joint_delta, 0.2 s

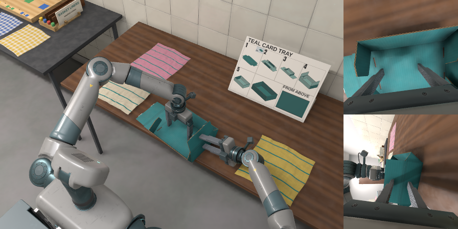R joints 76 55 -82 105 -44 39 -151, 609 -105 77, 12 92 -38, -5 -37 -93, 48. L joints 115 14 -125 89 117 -64 54, 637 53 15, 1 0 -100, -13 -99 0, 119. Torso joints 509. Base. Camera -120 -497 1257, 51 39 -77, 58 -81 -4

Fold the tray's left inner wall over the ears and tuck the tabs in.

R612473415510391533647500 L494499497500497505500501
